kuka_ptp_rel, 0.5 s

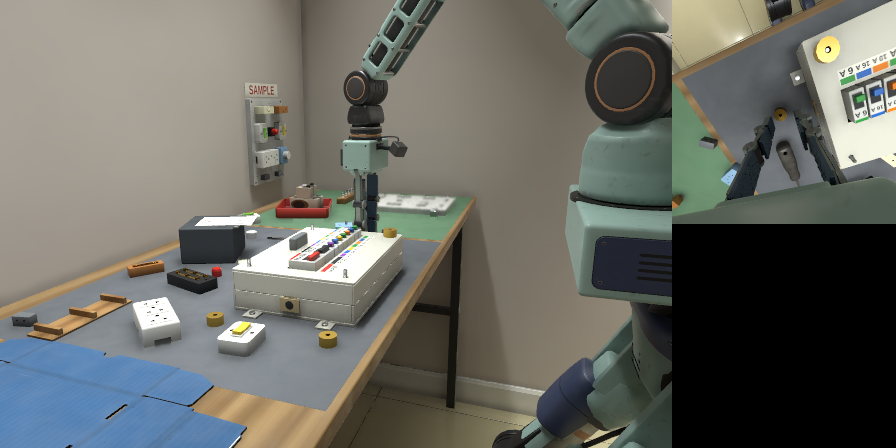R joints 40 40 14 102 -14 40 -11, 466 -242 840, 0 0 -100, 13 99 0, 36. Torso joints 339. Base. Camera 157 722 1093, 35 -91 -23, -93 -36 -2

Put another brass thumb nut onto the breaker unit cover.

PTP_REL {A1 0.04, A2 1.05, A3 -0.35, A4 -0.24, A5 -0.19, A6 -0.80, A7 -0.20}
GRIP(36.5)
